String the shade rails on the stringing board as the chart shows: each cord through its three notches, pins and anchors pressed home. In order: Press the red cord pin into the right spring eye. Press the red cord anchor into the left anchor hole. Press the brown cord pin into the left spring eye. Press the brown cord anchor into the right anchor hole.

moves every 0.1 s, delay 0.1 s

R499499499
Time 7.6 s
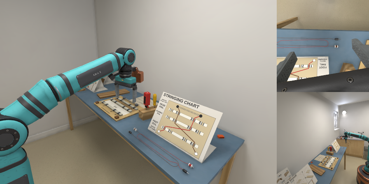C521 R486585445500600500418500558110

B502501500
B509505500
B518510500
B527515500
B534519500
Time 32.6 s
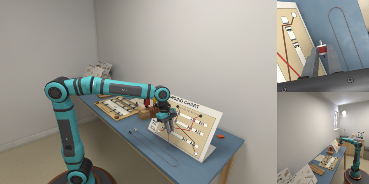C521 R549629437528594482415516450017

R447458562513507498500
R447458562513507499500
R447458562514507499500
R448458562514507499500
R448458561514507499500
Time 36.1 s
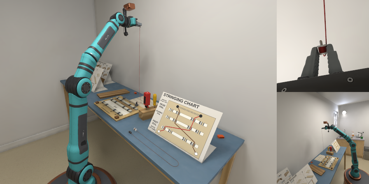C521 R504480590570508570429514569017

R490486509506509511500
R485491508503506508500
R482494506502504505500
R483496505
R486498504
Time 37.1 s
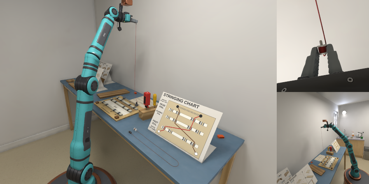C521 R496476595576514564436500576017

hold
hold
hold
R499499497
hold
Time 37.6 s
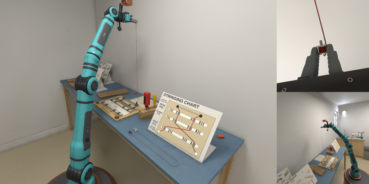C521 R496476595576514564435500576017

hold
hold
hold
hold
hold
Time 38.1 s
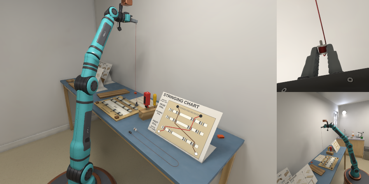C521 R496476595576514564435500576017

hold
hold
hold
hold
hold
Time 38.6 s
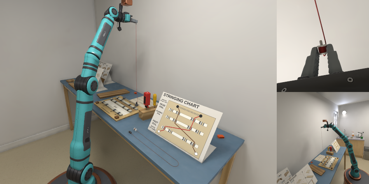C521 R496476595576514564435500576017

hold
hold
hold
hold
hold
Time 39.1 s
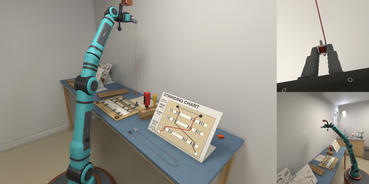C521 R496476595576514564435500576017

hold
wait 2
R496499495
R493499492
R489498489
R488499489
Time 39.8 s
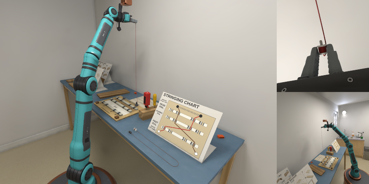C521 R495476594576514564436500576017

R487499488499500501500
R486501487498500503500
R485502486496500505500
R483503484495500506500
R482503483495500507500
